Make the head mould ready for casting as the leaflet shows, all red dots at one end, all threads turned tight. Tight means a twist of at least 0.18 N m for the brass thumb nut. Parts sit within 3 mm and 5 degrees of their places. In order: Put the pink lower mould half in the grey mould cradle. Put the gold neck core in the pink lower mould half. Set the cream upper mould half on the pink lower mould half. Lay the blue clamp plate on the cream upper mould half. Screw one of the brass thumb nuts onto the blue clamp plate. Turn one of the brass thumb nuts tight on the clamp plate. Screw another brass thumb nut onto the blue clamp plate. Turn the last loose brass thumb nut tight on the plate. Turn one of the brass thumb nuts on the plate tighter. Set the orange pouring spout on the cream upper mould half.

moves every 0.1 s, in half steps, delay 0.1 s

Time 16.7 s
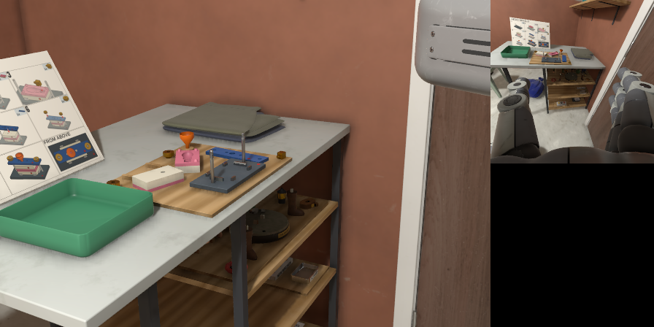C519 R633553482427518566565492575152t500408676i530590678m500590678r470590678e652449449

hold
Ri500503499r500503499
Ri500513494r500513494
Ri500520490r500520490
Ri500528483r500528483
Ri500521485r500521485
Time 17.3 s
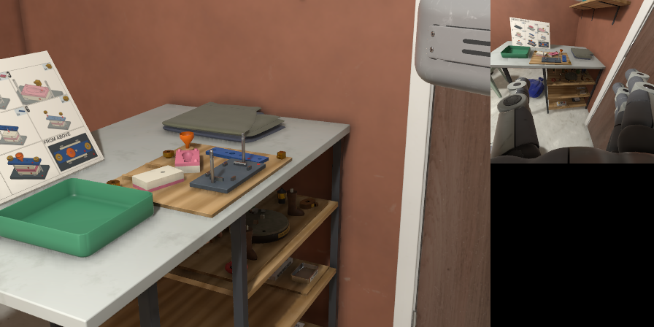C519 R633554482427518566565492575152t500408676i530611668m500590678r470611668e652449449

Ri500511491r500511491
Ri500505496r500505496
hold
Ri500505496r500505496
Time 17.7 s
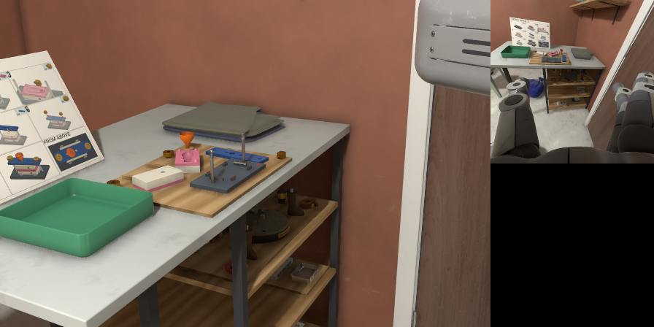C519 R633554482427518566565492575152t500407676i530620661m500590678r470620661e652449449

R497498512500502498500i500505496r500505496
R490496535502506496500t500501500m500499500
R482494563504510494500
R475492588504514492500
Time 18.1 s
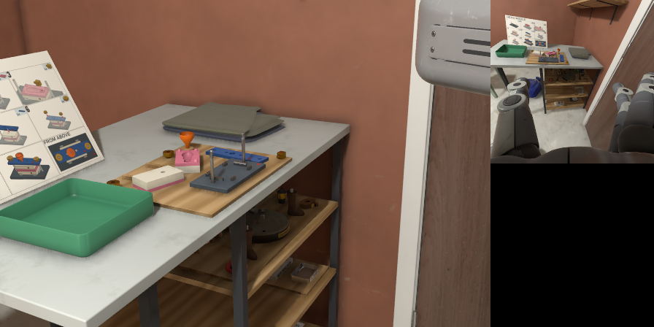C519 R631553490430519569568489572152t500408676i530623659m500589678r470623659e649446452

R468488606503518488500t500502501m500496501e444470535
R459486617503520488500t500501500m500499500e430466540
R447484617501520488500t500502501m500498501e422462539
R437482614499520488500t500505502i500499500m500492503r500499500e414456535
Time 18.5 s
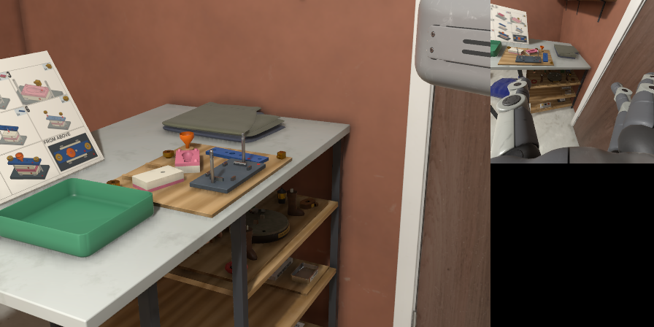C519 R623550514441523578576482563152t500410677i530623659m500587679r470623659e635440459

R424480605495520488500t500501501i500502498m500498501r500502498
R410480596491520488500t500506502i500500499m500489503r500500499
R396482578487516489500t500499499i500505496m500503499r500505496
R383484561483512489500t500507502i500502498m500490502r500502498e378444505
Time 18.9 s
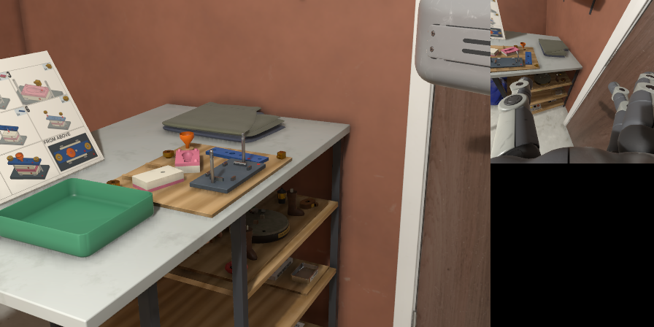C519 R604546535454532583582479554143t500414678i530619662m500580681r470619662e614429464

R376488537481510489500t500499498i500505495m500505497r500505495e375444493
R369492516477506491500t500503501i500503497m500496501r500503497e383446481
R369494494475502491500t500510502i500500499m500485502r500500499
R372496478475498491500t500500499i500505495m500500499r500505495
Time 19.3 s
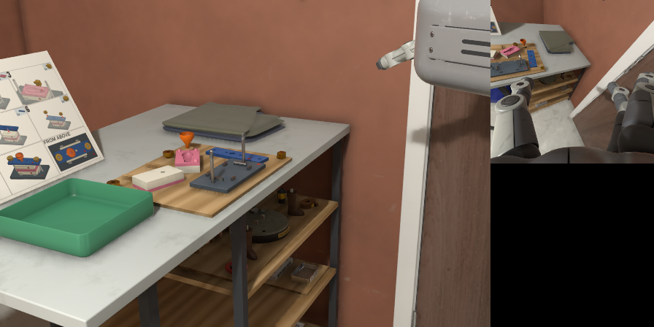C519 R576545540460548578583482553135t500417679i530618663m500575682r470618663e589417461

R375500459475494491500t500505500i500503497m500494500r500503497
R381500447473492492500t500494497i500508493m500512496r500508493e429458450
R388500435473490492500t500499499i500507494m500502499r500507494e439460448
R395502426473488492500t500497498i500507494m500508497r500507494e453464449
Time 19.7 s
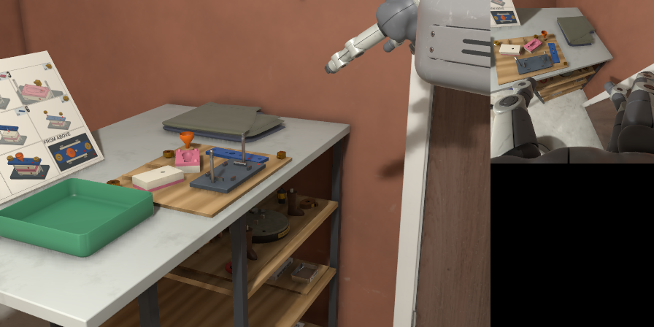C519 R550545528460564565579488561137t500417677i530620662m500578680r470620662e573408450

R401502418474486494500m500504498e465466450
R409500411476486493500t500500499i500504496m500503499r500504496
R419500413478486493500t500500499m500501499
R431500420480486493500i500503497r500503497
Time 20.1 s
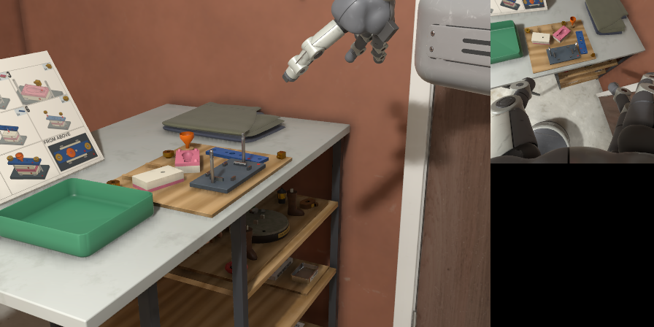C519 R529546509458577549572495569140t500417676i530622660m500581678r470622660e567401440

R448500437484488495500i500504496r500504496
R465500458488492497500
R481502477492496498500
hold
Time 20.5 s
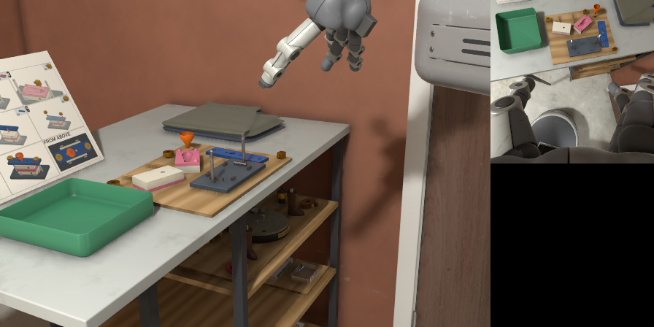C519 R521546498458582539568500574140t500417676i530622660m500581678r470622660e567399436

Ri500505496r500505496
hold
R500500500i500503497r500503497
B503500500
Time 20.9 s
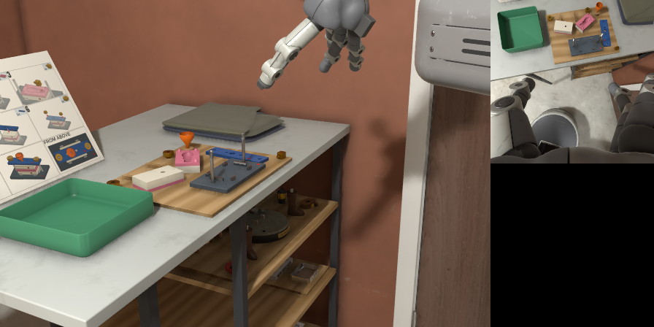C519 R521546498458582538567500574140t500417676i530625656m500581678r470625656e567399436

B512500500
B525500500
B537500500
B546500500
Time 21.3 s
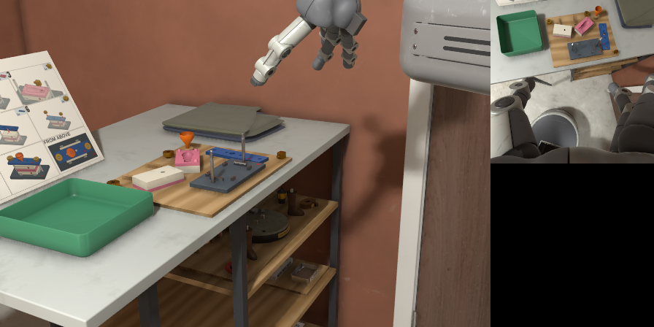C519 R516546506457582539567500574140t500417676i530625656m500581678r470625656e562399444

B554500500
B560500501
B563500501
B564500501
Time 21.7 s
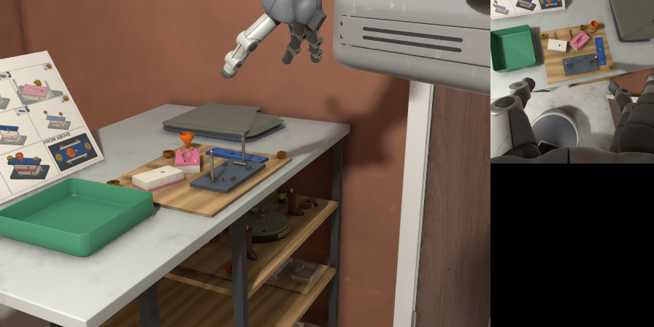C519 R501546527458582538567500574140t500417676i530625656m500581678r470625656e547399465

B563500500
B558500500
B551500500
B543500500
